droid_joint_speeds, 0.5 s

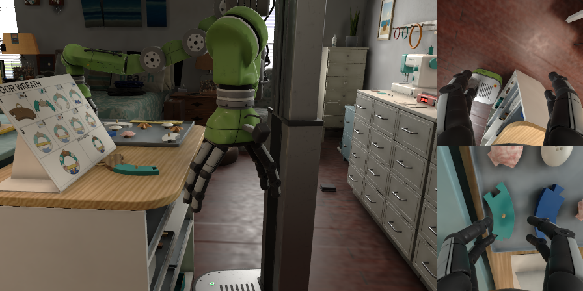R joints 7 45 12 41 43 -123 -132, 661 -263 68, -2 1 -100, -98 21 2, 59, tips 18 -38 146, 18 37 147, -18 37 146, -18 -38 146. L joints 78 -11 75 49 120 148 -119, 172 619 120, 0 0 -100, 95 33 0, 126, tips 18 74 147, 18 -74 147, -18 -74 147, -18 74 147. Torso joints 769. Base. Camera 254 1179 359, -10 -96 -26, -100 10 1

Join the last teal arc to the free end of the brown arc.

[0.01, 0.17, -0.14, -0.15, -0.09, 0.19, -0.08, 0.53, 0.000, 0.000, 0.000, 0.000, 0.000, 0.000, 0.000, 0.000, 0.000, 0.000, 0.000, 0.000, 0.00, 0.00, 0.00, 0.00, 0.00, 0.00, 0.00, 0.00, 0.000, 0.000, 0.000, 0.000, 0.000, 0.000, 0.000, 0.000, 0.000, 0.000, 0.000, 0.000, 0.000, 0.000, 0.000, 0.000]
